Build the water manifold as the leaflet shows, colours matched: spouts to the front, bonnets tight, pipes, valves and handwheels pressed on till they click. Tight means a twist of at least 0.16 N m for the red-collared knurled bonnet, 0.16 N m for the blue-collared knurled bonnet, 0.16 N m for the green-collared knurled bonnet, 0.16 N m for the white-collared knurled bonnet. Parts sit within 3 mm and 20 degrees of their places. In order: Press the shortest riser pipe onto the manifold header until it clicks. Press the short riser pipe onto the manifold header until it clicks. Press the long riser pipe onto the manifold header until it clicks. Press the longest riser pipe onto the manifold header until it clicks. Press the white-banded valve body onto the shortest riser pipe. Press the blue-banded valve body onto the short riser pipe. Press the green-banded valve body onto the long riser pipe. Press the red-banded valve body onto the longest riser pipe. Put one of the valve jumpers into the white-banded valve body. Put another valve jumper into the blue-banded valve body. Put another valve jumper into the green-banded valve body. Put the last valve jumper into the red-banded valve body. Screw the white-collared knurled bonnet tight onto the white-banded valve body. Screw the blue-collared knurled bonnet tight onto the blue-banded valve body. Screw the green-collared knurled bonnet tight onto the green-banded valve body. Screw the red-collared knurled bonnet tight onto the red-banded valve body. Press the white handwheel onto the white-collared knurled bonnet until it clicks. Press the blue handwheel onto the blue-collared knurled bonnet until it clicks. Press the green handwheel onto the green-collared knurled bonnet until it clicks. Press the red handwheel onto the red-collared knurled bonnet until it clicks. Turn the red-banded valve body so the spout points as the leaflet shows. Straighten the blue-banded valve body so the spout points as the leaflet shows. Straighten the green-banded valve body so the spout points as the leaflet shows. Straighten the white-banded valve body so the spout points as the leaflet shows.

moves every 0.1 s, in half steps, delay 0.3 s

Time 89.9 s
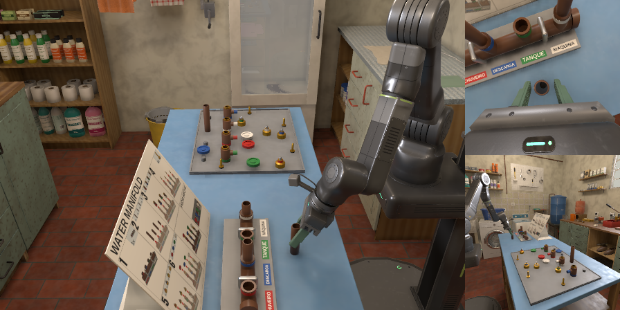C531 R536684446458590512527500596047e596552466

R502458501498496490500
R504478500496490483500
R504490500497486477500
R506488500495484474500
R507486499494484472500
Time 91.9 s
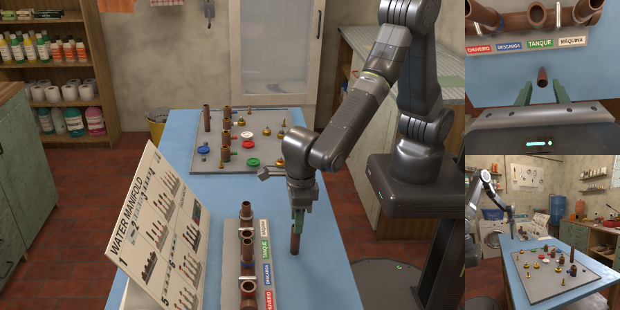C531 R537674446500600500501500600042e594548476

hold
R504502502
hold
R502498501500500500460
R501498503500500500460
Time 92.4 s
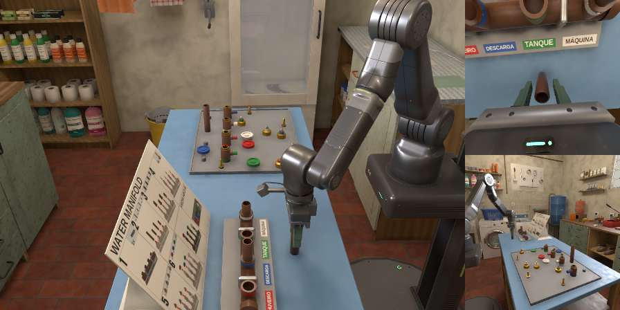C531 R537684446500600500501500600042e589553471

R501498503500500500460
hold
R502498501499500502461
hold
hold
hold
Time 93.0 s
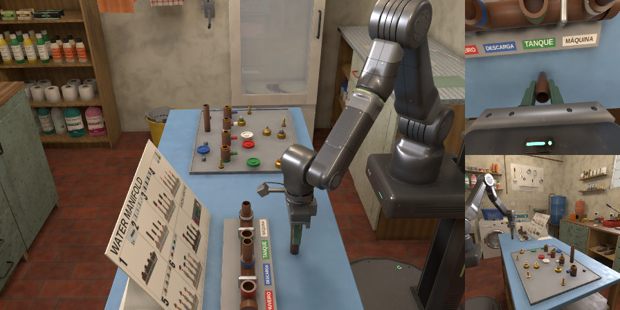C531 R537685446500600501501499600024e589553471

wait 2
R501476503
R499452502
R488436502
R473434502
R445436503
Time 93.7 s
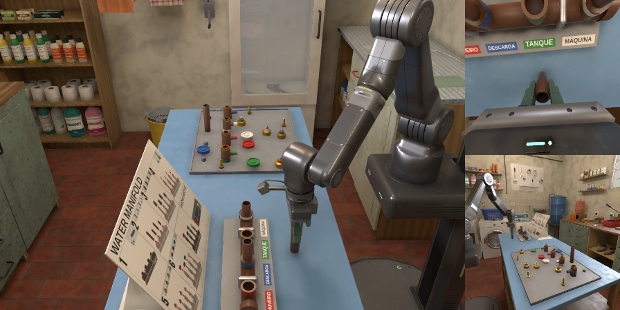C531 R537681446500600500501500600024e590552471

R420440504
R408444503
R405448504
R403460503500500500500
R405472504
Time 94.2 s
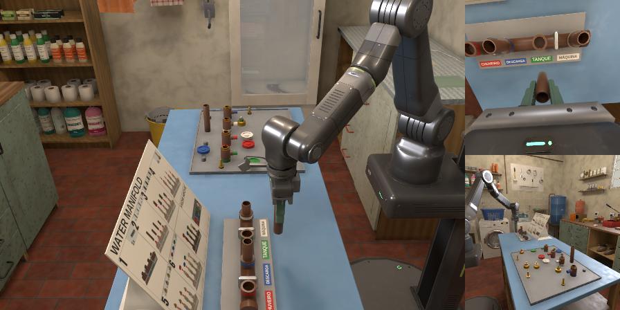C531 R523665446500600500501500600024e590549477

R429492503
R462508504
R487508501
hold
hold
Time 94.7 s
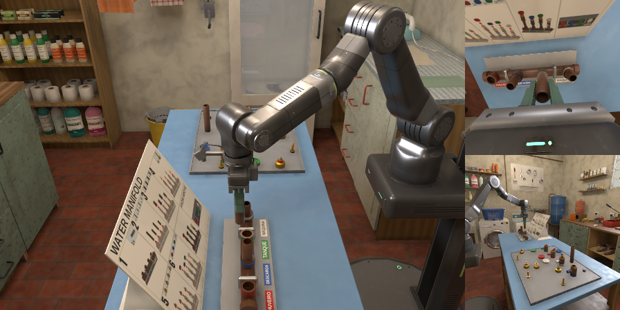C531 R500658447501600500501500600024e578557477

hold
R514508502
R528518501
R534520501
R530520500
R519522501
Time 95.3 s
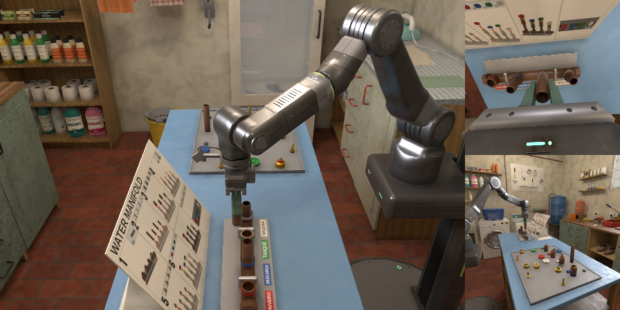C531 R500660447500600500501500600024e577559476

R508522501
R503524503
R503524503
R501524503
R502520501
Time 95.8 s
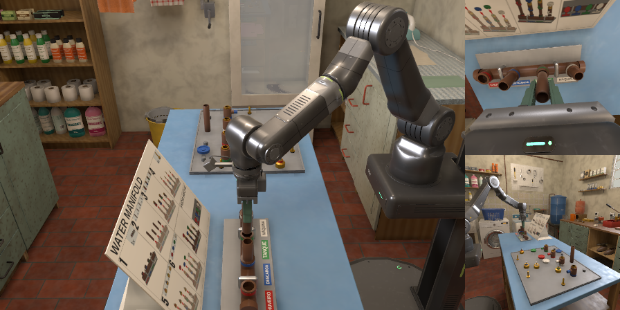C531 R505666447500600500501500600024e578558475

R502512501
hold
hold
R504510502
R504514502
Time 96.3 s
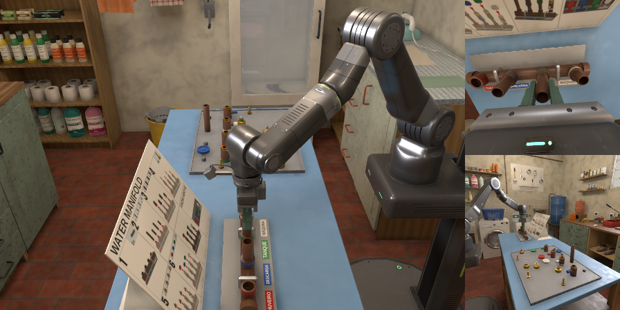C531 R505671447500600500501500600024e577560474

R504520502
R504524502
R504524502
hold
R504522502
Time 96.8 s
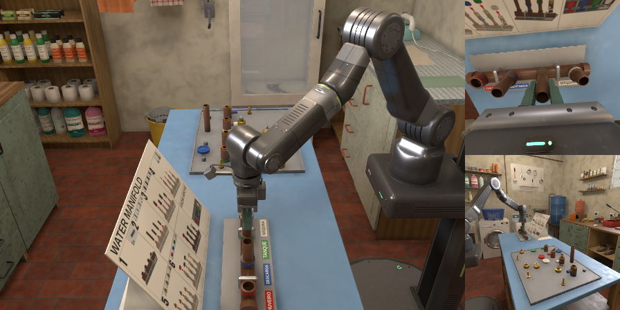C531 R505672447500600500501500600024e576560474

R504520502
R504518502
R504516502
R504514502
R504510502
hold
hold
R504510502501500498518
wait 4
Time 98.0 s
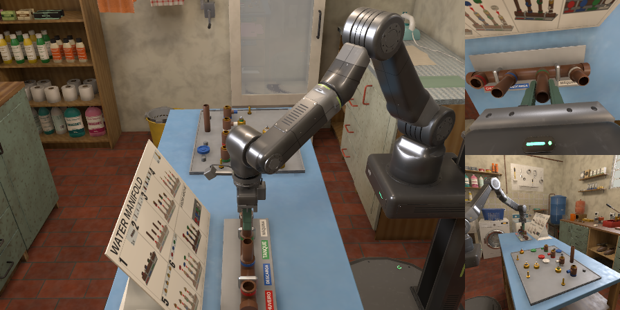C531 R505672447500600500501500600024e576560474

hold
hold
hold
R502478501
R502454501
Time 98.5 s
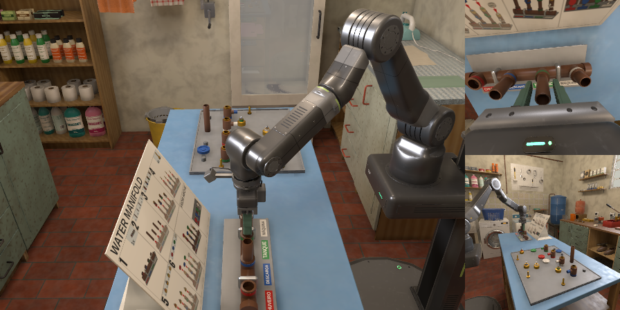C531 R505673447500600500501500600042e576561474

R503434503
R502428505
R499430517499502502500
R494438534499504502500
R488456566499504502500
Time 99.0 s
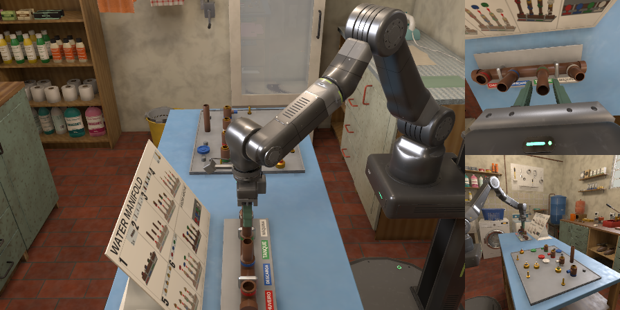C531 R505667447500600500501500600042e579557476

R481476594499504502500
R479490608500504504500
R481500609501504503500
R481502609501504503500
R478502610501506503500
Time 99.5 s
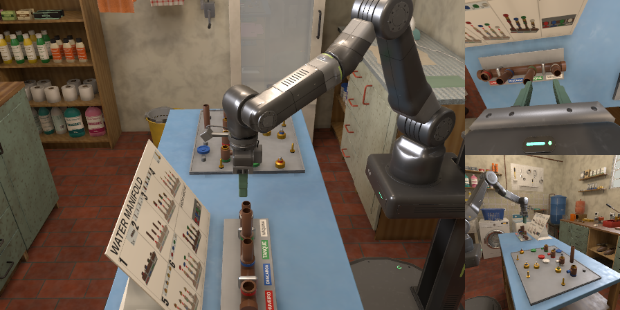C531 R503651460499600500504500600042e582551485

R480502611500506504500
R481502609500504504500
R481502609501504503500
R479502608503506503500
R479502608502506505500
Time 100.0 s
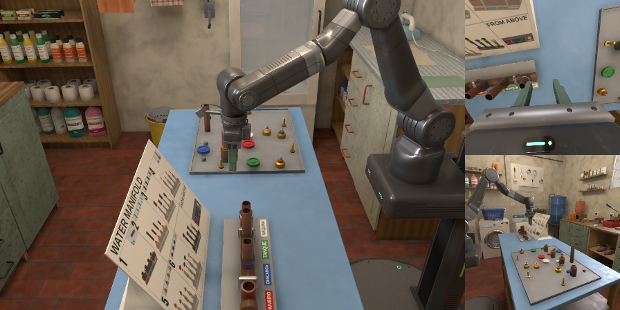C531 R497652486496600500508500600042e580549498

R479502608
R479502608501504503500
R479502608501506503500
R481502609500506504500
R481504609
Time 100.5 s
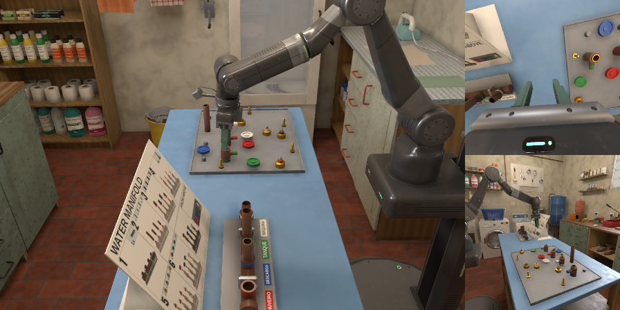C531 R491653518493600501512500599042e576550510

R480502606503504503500
R480502606503506503500
R480502606500506504500
R479502608500504504500
R479502608503504503500
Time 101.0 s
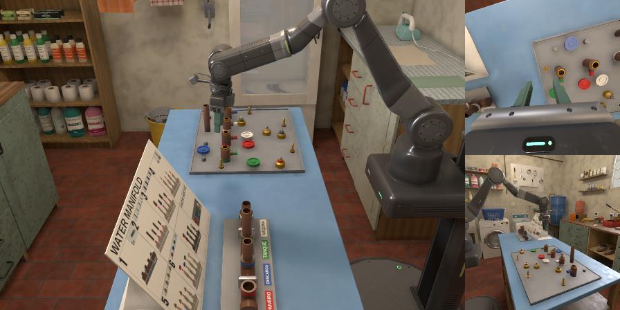C531 R485654548490600501517500599042e570554523

R480502606503504503500
R480502606501504503500
R480502606501506503500
R480502606501506503500
R480502606502504505500
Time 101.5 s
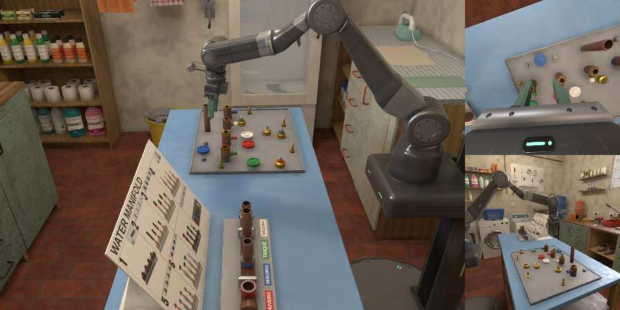C531 R479655574488599503521500598042e564563537

R480510606502504505500
R483516599501504503500
R486520570501504503500
R494516536
R499506513
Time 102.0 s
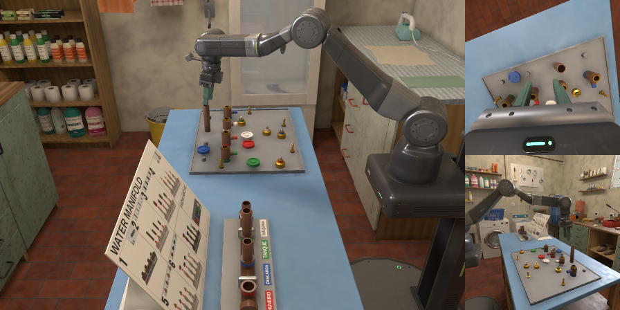C531 R473656607485599504525500597042e557578553

hold
hold
hold
R502498496
hold
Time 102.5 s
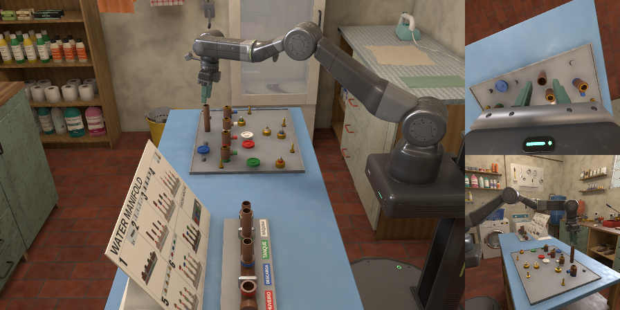C531 R471660617484599504527500596042e554588560

R500498494
R501498492
hold
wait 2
R503518499
R502538501
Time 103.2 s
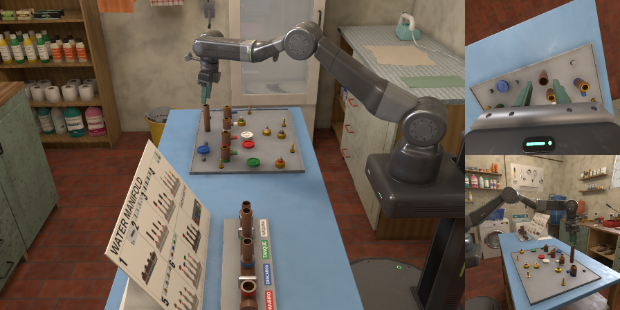C531 R471660617484599504527500596042e554587559

R502562501
R502568501
R503554499
R503528497
R502508496
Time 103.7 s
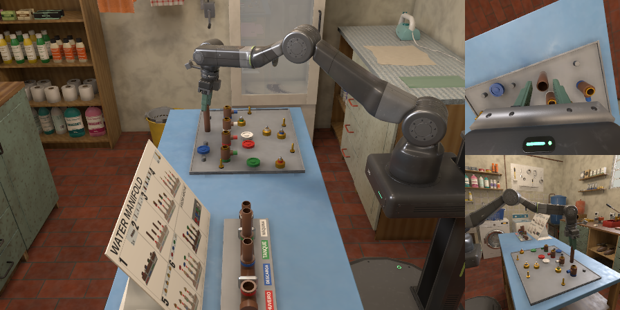C531 R471670617484599504527500596042e553590560

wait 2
R503498499500500500460
R503498499500500500460
R503498499500500500460
hold
R502498496502500501464
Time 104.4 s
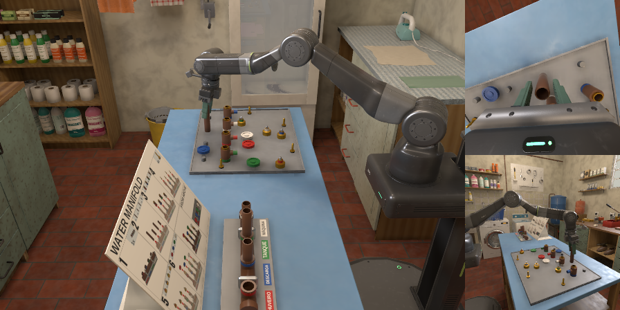C531 R471676617484599504527500596042e551593560

hold
hold
R503498499
hold
hold
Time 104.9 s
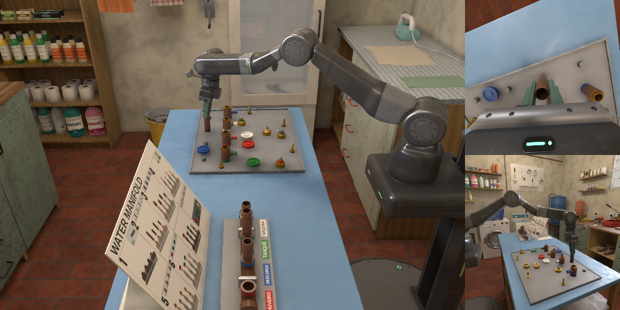C531 R471676617484599505527500596023e551592560

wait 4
R502498501
hold
hold
hold
R503474499
R502450496
R504436484
R506440466500498500500
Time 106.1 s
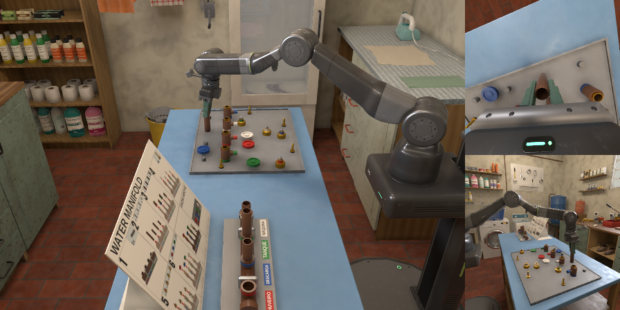C531 R471676617484599504527500596023e552593560

R510452433
R515468407500496500500
R518478393500496500500
R518482393500496500500
R516486392
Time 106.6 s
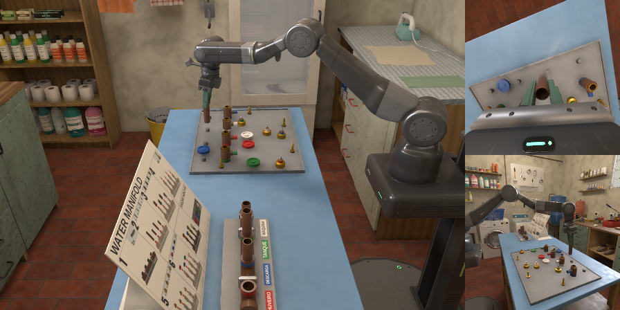C531 R472663610484599504526500597023e555582555

R516486392498496499500
R516486392498496499500
R516486392500496500500
R517486390500496500500
R517486390500496500500
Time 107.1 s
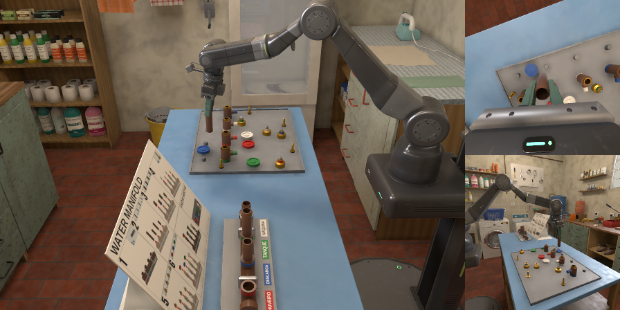C531 R476659581483599504523500597023e562566539

R516488392498496499500
R516488392498496499500
R516486392500496500500
R516486392500496500500
R516486392
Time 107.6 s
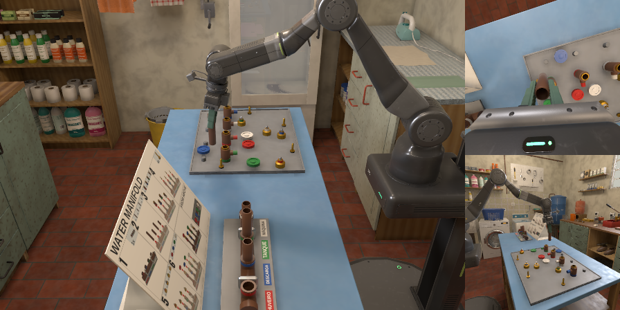C531 R480656552483599503519500598023e568556525

R517488395500496500500
R517486395500496500500
R518488393498496499500
R516486392498496499500
R516486394500496500500
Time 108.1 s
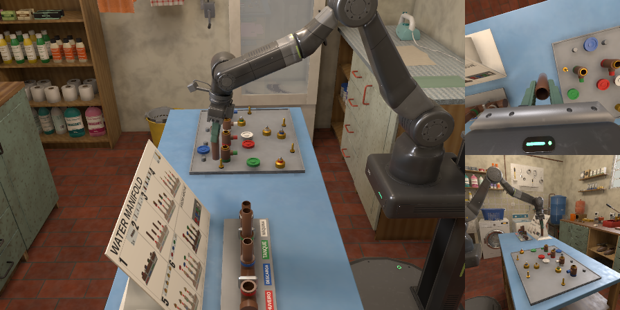C531 R483653523483599503516500599023e574551511

R516488394500496500500
R517488395
R517486395498496499500
R517486395
R516488394499496502500
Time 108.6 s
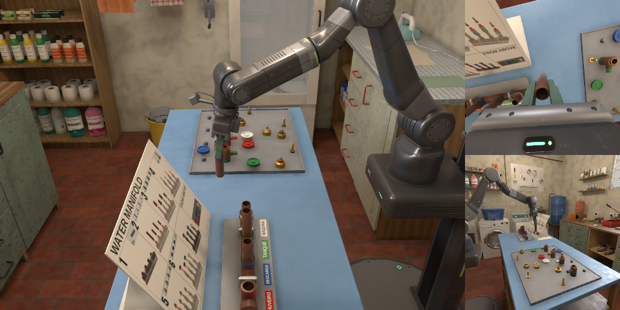C531 R487649494484599503512499599023e579549499

R516488394500496500500
R516486394498496499500
R517486395498496499500
R517488395499496502500
R517488397499496502500
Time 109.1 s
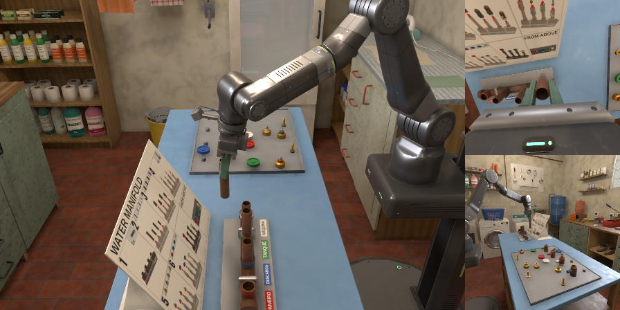C531 R491646465483599502509499600023e582550487

R517486397500496500500
R517488397498496499500
R517498395498496499500
R517512397500496500500
R514530402499496502500
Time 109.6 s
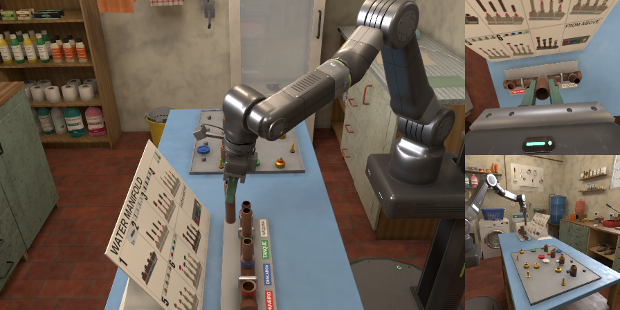C531 R495643436483599502506499600023e583555474

R514542413497496501500
R512538440
R507526468
R505512489
R503502499
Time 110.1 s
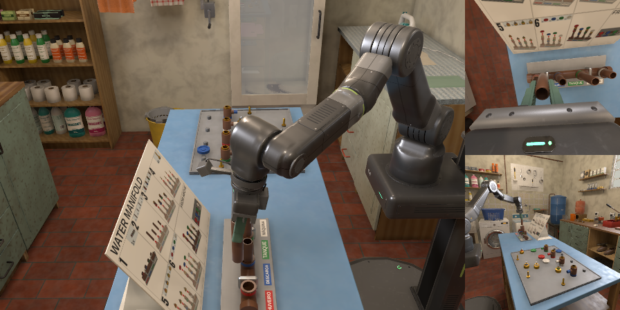C531 R499649409483599501502500600023e582566459

hold
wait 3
R500498504
R502498505
hold
R503496503
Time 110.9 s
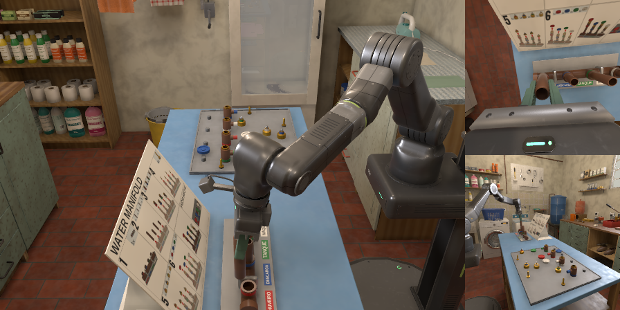C531 R500653404483599500502500600023e582568456

hold
hold
R510508502
R519518501
R524520499
R523520501
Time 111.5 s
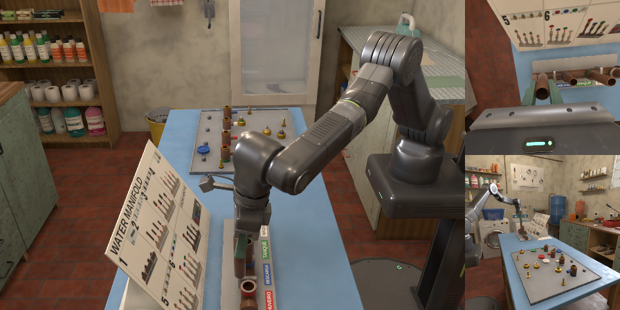C531 R500653405483599500502500600023e582568456

R514522502
R507522503
R502522501
R502524501
R501524503
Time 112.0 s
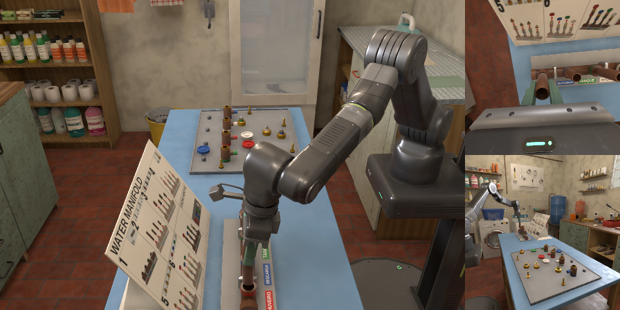C531 R504658404483599500502500600023e584567456

R503520503
R503510503
hold
hold
R501508503
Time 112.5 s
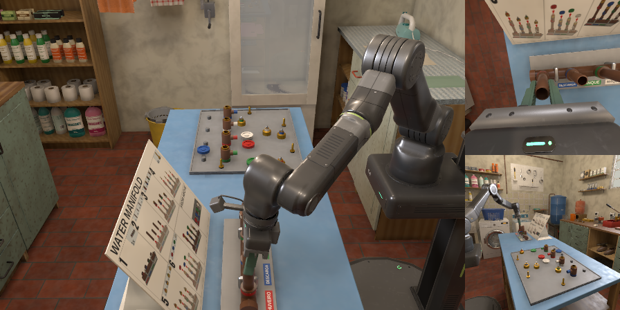C531 R504665404483599500502500600023e582569454

R501514503
R499518502
R499524502
hold
hold
hold
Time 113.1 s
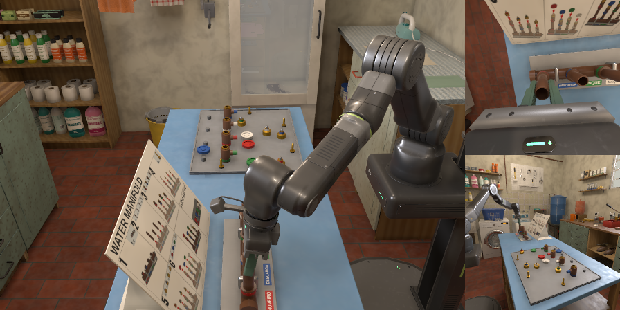C531 R504665404483599500502500600023e582570454

R501520503
R501518503
R501514503
R501512503
R501510503
hold
hold
R501510503500498500519
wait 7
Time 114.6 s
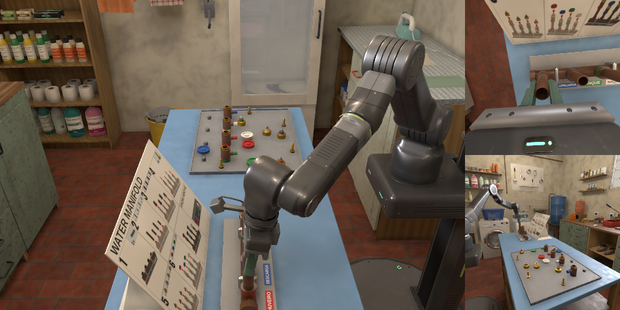C531 R504665404483599500502500600023e582570454

hold
hold
hold
hold
R503476503
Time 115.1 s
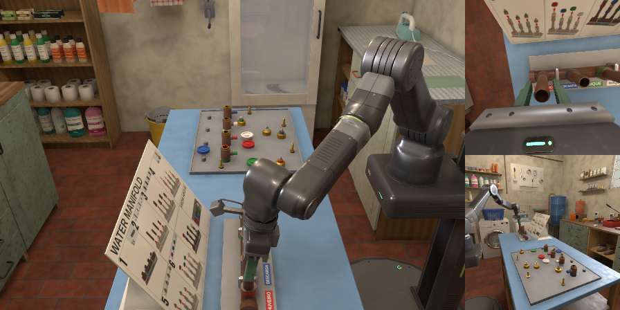C531 R504667404483599500501500600042e582570454

R503454503
R502434501
R501426503500500500510
R502428516
R501438535501502498500
R499460566
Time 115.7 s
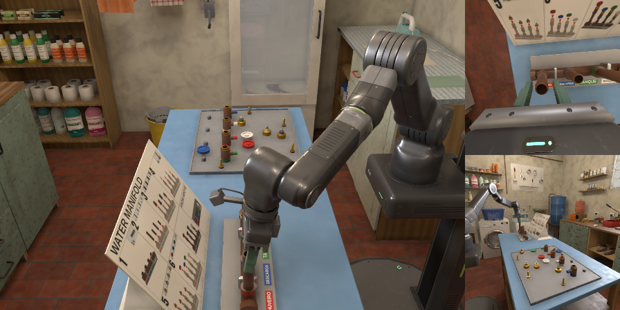C531 R504659404483599500501500600042e584567456

R494480593501500498500
R495496606499500497500
R494508608499500497500
R495512606501500498500
R495512606501500498500
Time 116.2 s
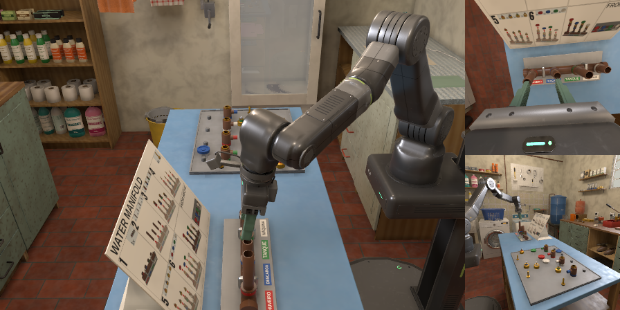C531 R503646414484599500502500600052e586558465

R497512607501500498500
R496512609502500496500
R494512608
R494512608501500498500
R497514607501500498500
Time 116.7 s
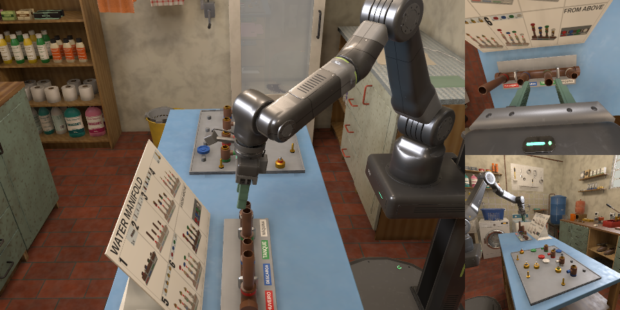C531 R502649446486599500502501600052e586551479

R495512606501500498500
R495512606501500498500
R494512608501502498500
R494512608501502498500
R495514606501500498500
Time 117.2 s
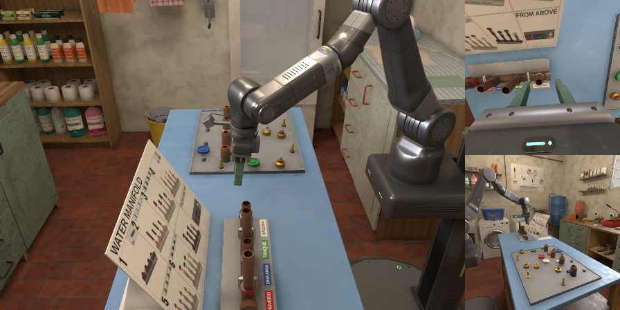C531 R500653474489599500501500600052e584547491

R495514606501500498500
R495514606502500496500
R495512606
R495512606501500498500
R495512606501500498500
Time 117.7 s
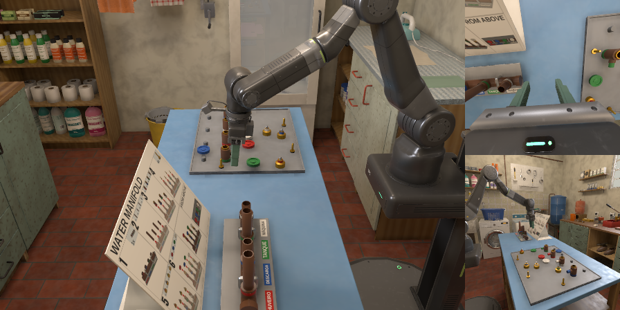C531 R498656500491600500502500600052e581547503

R495512606501500498500
R495514606501500498500
R496512604501500498500
R496512604501500498500
R495514606501500498500
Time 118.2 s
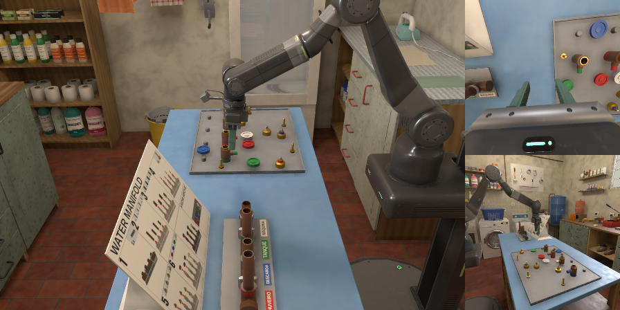C531 R496660532493600500502500600052e575550516

R495514606501502498500
R494512604501502498500
R496512604501500498500
R496514604501500498500
R496514604502500496500
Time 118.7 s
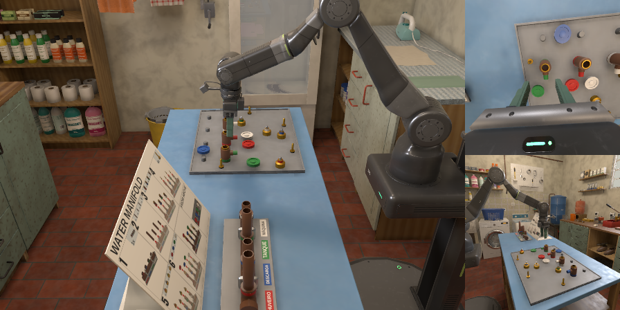C531 R494664561495600500502500600052e569556530

R494512604
R494512604501500498500
R496514604
R496518604501500498500
R495522595
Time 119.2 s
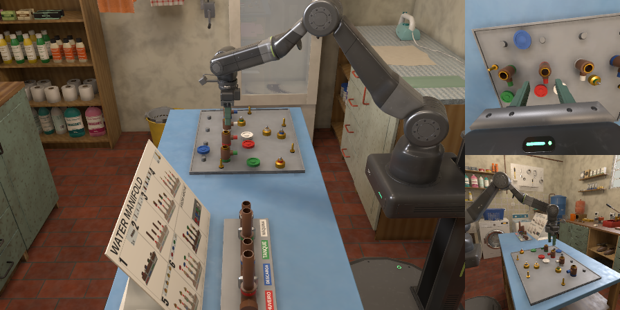C531 R493668589498600500502500600052e563566545

R496522568
R500516537
R501506513503500499500
hold
hold
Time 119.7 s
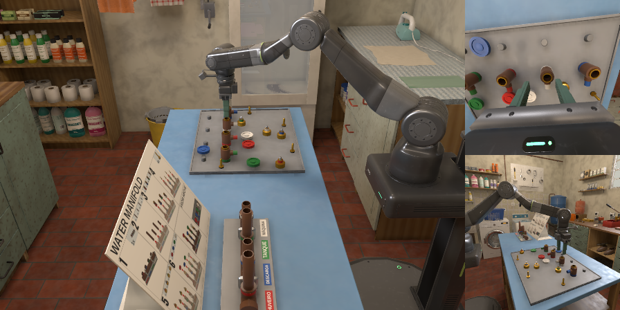C531 R491674615500600499502501600052e558581560

hold
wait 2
R502498494
hold
hold
R502498496
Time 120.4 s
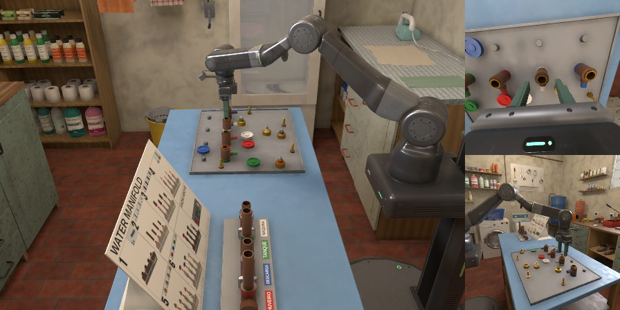C531 R491675617501600500502500600052e558583561

hold
R501500498
R503514499
R503534499
R503554499
